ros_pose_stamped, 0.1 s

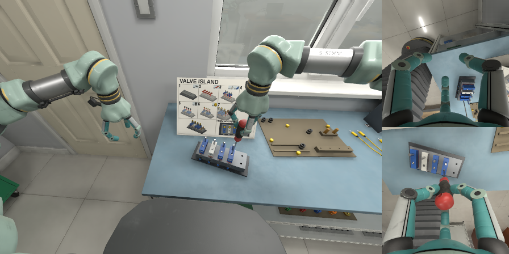R 483 -145 1017, 1 0 -100, -54 -84 -1, 25, tips 0 -21 145, 17 9 145, -19 10 146. L 457 278 980, 0 1 -100, 96 27 0, 62, tips 0 39 147, 34 -19 146, -34 -20 146. Base. Head 5 46. Camera 106 8 1393, 69 6 -72, 8 -100 0
right_pose: {position: {x: 0.4826, y: -0.1452, z: 1.0167}, orientation: {x: -0.960, y: 0.281, z: -0.007, w: 0.002}}
right_gripper: {position: 0.0250}
right_thumb: {thumb_x: 0.0000, thumb_y: -0.0212, thumb_z: 0.1453}
right_index: {index_x: 0.0166, index_y: 0.0093, index_z: 0.1453}
right_middle: {middle_x: -0.0190, middle_y: 0.0096, middle_z: 0.1457}
left_pose: {position: {x: 0.4574, y: 0.2781, z: 0.9798}, orientation: {x: -0.605, y: -0.796, z: -0.002, w: 0.003}}
left_gripper: {position: 0.0620}
left_thumb: {thumb_x: 0.0000, thumb_y: 0.0391, thumb_z: 0.1467}
left_index: {index_x: 0.0335, index_y: -0.0195, index_z: 0.1464}
left_middle: {middle_x: -0.0337, middle_y: -0.0198, middle_z: 0.1463}
base: {forward: 0.0000, left: 0.0000, turn_left: 0.000}
head: {pan: 0.082, tilt: 0.798}

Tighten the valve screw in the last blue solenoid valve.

right_pose: {position: {x: 0.4798, y: -0.1450, z: 1.0156}, orientation: {x: -0.831, y: 0.557, z: -0.007, w: -0.001}}
right_gripper: {position: 0.0099}
right_thumb: {thumb_x: -0.0020, thumb_y: -0.0005, thumb_z: 0.1345}
right_index: {index_x: 0.0048, index_y: 0.0019, index_z: 0.1393}
right_middle: {middle_x: 0.0021, middle_y: -0.0105, middle_z: 0.1306}
left_gripper: {position: 0.0624}
left_thumb: {thumb_x: 0.0000, thumb_y: 0.0387, thumb_z: 0.1470}
left_index: {index_x: 0.0336, index_y: -0.0195, index_z: 0.1463}
left_middle: {middle_x: -0.0343, middle_y: -0.0200, middle_z: 0.1462}
base: {forward: 0.0000, left: -0.0001, turn_left: 0.000}
